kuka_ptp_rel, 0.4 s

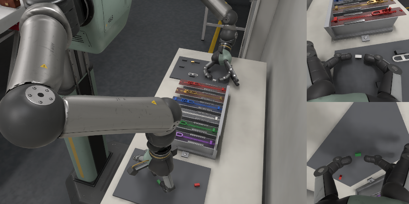R joints 94 66 -122 120 -64 -11 -1, 385 -332 29, -2 2 -100, -78 62 3, 26, tips 0 -23 129, 23 103 129, 0 21 130, -23 103 129. L joints 60 61 -93 80 -44 46 98, 471 247 18, -8 -83 -55, -97 18 -13, 26, tips 0 23 129, 23 -100 131, 0 -21 131, -23 -99 132. Torso joints 807. Base. Camera 511 -760 761, -23 70 -67, 95 31 0

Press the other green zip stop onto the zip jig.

R: GRIP(25.9)
L: PTP_REL {A1 0.44, A2 0.63, A3 0.24, A4 0.73, A5 -0.53, A6 -0.01, A7 0.16}
L: GRIP(26.4)
L: SET_ring({ring_x 0.0, ring_y 1.4, ring_z 1.2})
